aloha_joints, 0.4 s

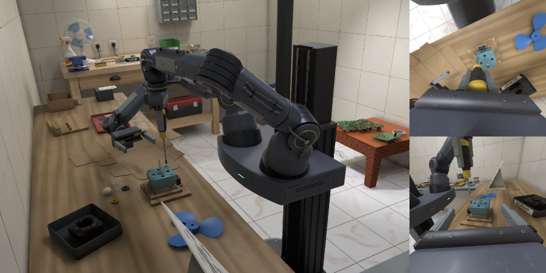R joints 45 62 33 74 22 92 54, 469 -198 131, -26 96 -7, 97 26 0, 110. L joints -11 53 59 83 -51 90 -131, 406 -78 236, 0 0 -100, 44 90 0, 29. Torso joints 501. Base. Camera 698 995 640, -36 -85 -38, -91 40 -5
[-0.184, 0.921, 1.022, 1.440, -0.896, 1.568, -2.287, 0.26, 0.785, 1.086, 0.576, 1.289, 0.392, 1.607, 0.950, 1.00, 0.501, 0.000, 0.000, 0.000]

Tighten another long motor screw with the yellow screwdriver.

[-0.265, 0.833, 0.838, 1.443, -0.768, 1.481, -1.396, 0.00, 0.785, 1.087, 0.576, 1.289, 0.391, 1.606, 0.950, 1.00, 0.501, 0.000, 0.000, 0.000]
